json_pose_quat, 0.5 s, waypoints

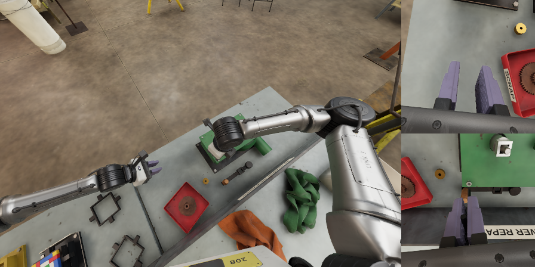R 367 -114 240, 0 0 -100, 54 -84 0, 4. L 372 161 158, 24 -67 -71, -94 -34 0, 24. Base. Camera 220 -11 754, 42 -8 -90, -18 -98 0
{"right": {"position": [0.367, -0.114, 0.240], "rotation": [0.001, -0.959, -0.283, -0.001], "gripper": 0.004}, "left": {"position": [0.372, 0.161, 0.158], "rotation": [0.221, 0.756, -0.531, 0.314], "gripper": 0.024}, "base": [0.000, 0.000, 0.000]}

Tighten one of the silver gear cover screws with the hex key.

{"right": {"position": [0.366, -0.112, 0.234], "rotation": [-0.001, -0.938, -0.346, 0.001], "gripper": 0.000}}
